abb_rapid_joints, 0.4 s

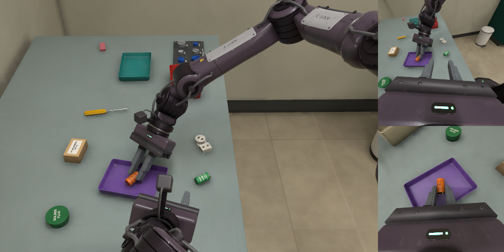R joints 37 75 -67 78 -24 22 -125, 543 -419 824, 55 45 -71, 63 -77 0, 20. L joints 69 9 -78 67 -53 29 -150, 472 -202 988, -30 -83 -46, -91 40 -13, 36. Torso joints 753. Camera 533 277 1606, -14 -73 -67, -98 19 0
T_ROB_R: MoveAbsJ [36.9,74.7,-66.5,78.5,-24.0,21.9,-125.0], vmax, fine, tool0;
T_ROB_R: g_MoveTo 19.9;
T_ROB_L: MoveAbsJ [69.3,8.8,-77.9,67.4,-52.6,29.1,-149.8], vmax, fine, tool0;
T_ROB_L: g_MoveTo 35.9;
Set_torso [752.5];

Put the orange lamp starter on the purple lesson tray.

T_ROB_R: MoveAbsJ [36.8,74.6,-66.5,78.4,-23.8,21.8,-124.9], vmax, fine, tool0;
T_ROB_R: g_MoveTo 33.9;
T_ROB_L: MoveAbsJ [69.2,8.7,-78.0,67.3,-52.6,29.2,-149.8], vmax, fine, tool0;
